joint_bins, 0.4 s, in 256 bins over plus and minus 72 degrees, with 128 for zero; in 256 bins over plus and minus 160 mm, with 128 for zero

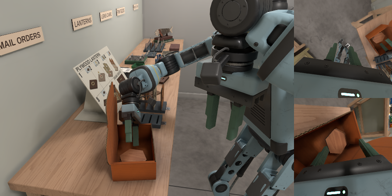R joints 77 15 -71 74 -90 54 -119, 537 73 78, 5 73 -68, 26 65 72, 95. L joints 109 68 -66 114 -76 115 -101, 379 362 317, 0 1 -100, 50 -87 -1, 36. Torso joints 486. Base. Camera 563 674 549, -12 -89 -45, -99 14 -1

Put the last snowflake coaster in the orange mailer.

134 136 128 138 131 132 134 176 128 128 128 128 128 128 128 83 128 128 128 128
